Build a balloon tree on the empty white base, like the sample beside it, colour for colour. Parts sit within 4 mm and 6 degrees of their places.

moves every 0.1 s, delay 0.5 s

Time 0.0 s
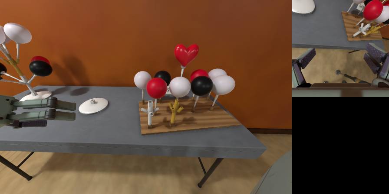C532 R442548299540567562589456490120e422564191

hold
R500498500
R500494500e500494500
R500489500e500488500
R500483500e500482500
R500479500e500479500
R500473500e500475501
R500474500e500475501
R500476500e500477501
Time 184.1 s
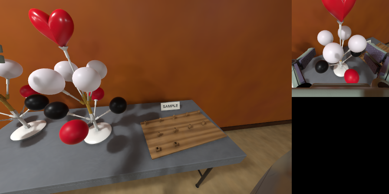C532 R393508322528533590595502470120e405571245

hold
hold
hold
hold
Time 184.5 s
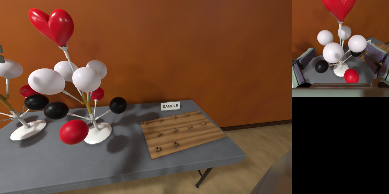C532 R393508322528533590595502470120e405571245

hold
hold
hold
hold
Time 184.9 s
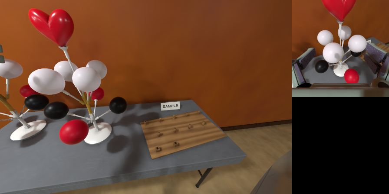C532 R393508322528533590595502470120e405571245

done
